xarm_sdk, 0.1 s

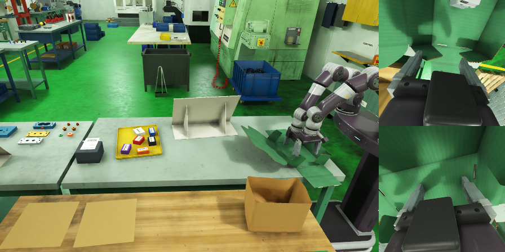R 450 -42 866, 6 0 -100, 6 -100 0, 94. L 458 129 954, -6 -2 -100, -100 -6 6, 94. Base. Camera 1157 1140 1695, -7 -87 -49, -100 7 2
right.set_servo_cartesian([449.9, -41.8, 865.6, 180.0, -3.7, 3.5])
right.set_gripper_position(850)
left.set_servo_cartesian([457.8, 128.6, 953.6, 176.7, -0.7, -86.4])
left.set_gripper_position(850)
base.move(0.0, 0.0, 0.0)

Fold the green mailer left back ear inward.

right.set_servo_cartesian([449.5, -42.1, 857.2, 179.9, -4.0, 3.4])
left.set_servo_cartesian([429.0, 128.5, 946.9, 170.5, -0.4, -86.3])
base.move(-0.2, -0.1, 0.0)
